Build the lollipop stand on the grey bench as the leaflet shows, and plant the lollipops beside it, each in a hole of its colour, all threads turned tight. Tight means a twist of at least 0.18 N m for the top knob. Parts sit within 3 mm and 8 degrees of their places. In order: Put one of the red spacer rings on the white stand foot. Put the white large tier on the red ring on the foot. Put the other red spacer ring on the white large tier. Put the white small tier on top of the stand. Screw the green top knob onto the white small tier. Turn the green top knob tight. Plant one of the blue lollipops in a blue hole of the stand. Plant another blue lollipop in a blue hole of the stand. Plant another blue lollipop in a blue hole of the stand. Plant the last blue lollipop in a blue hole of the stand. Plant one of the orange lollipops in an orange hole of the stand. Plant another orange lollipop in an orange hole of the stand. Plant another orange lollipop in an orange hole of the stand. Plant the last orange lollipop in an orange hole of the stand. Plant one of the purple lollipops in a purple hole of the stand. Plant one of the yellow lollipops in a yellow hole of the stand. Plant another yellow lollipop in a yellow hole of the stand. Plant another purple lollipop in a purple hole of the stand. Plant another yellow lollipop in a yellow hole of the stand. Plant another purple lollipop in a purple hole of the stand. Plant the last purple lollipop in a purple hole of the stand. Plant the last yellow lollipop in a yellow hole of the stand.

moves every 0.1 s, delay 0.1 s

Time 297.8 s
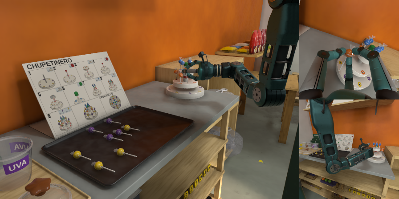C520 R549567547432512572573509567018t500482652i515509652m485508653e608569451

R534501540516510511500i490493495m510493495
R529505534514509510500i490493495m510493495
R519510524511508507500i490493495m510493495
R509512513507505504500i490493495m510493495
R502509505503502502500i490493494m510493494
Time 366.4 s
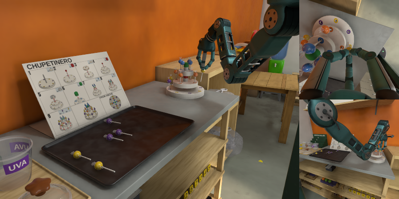C520 R573565565493599511564513425005t500491652i510506652m490506652e596562507

R458492469502493498500
R450499479499494496500
R447505488497495494500
R447512495496498492500
R451517500495500491500
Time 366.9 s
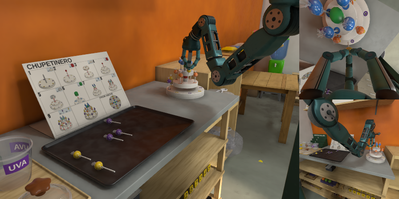C520 R549564553499599511573509432005t500491652i510506652m490506652e581563502

R463520503496502492500
R477520504498503494500
R490515502499502497500
R497508501
R501504500
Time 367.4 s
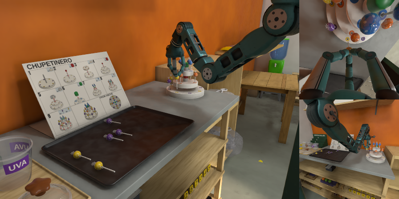C520 R535573554511599505571496430005t500491652i510506652m490506652e570559499

Rm504498499
R500500500501500500500
hold
hold
hold
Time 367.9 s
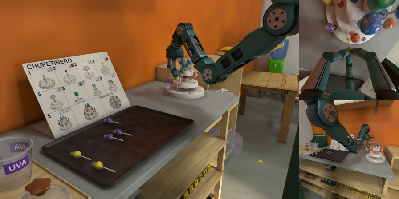C520 R535574554511599506571497430005t500491652i510506652m490506653e570560498

R500501501
R500504502
R500505502
R500505502
R500505502
R500506501
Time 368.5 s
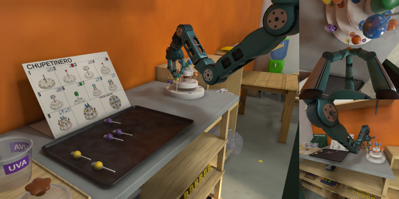C520 R535576555511599506571497430005t500491652i510506652m490506653e570560498

R500506501
R500505501
R500505501
R501505500
R501505500
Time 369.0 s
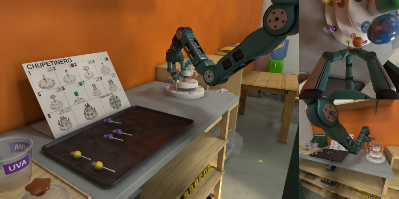C520 R535579555511599506571497430005t500491652i510506652m490506653e571561497

R500505500
R500505500
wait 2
Rt500502499m504498498
Rt500501500i498499499m502499499
Rt500499500i501500500m499500500
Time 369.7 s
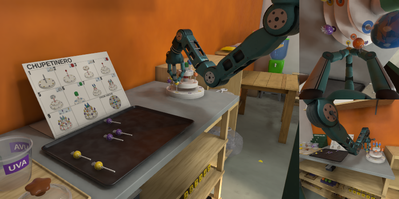C520 R535581555511599506571497430005t500491652i510506652m490506653e572563496

hold
Rt500498500i502501500m498501500
Rt500497500i502501500m498501500
Rt500495500i504502500m496502500
Rt500493500i505503500m495503500
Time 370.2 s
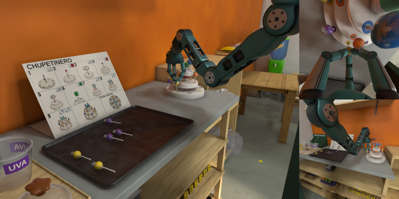C520 R535581555511599506571497430010t500488652i512507652m488507653e572563496

Ri503502500
hold
R500499500
R499491499500499500500t500496500i504502500m496502499
R496479497499496500500t500496500
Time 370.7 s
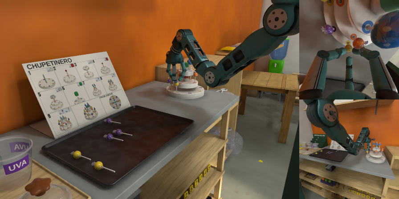C520 R535581555511599506571497430021t500481652i516509652m484510653e572563496

R486477486498488501500
R472484473497479501500m499501500
R464493464496475501500
R462498462496476501500
R463502462497479501500
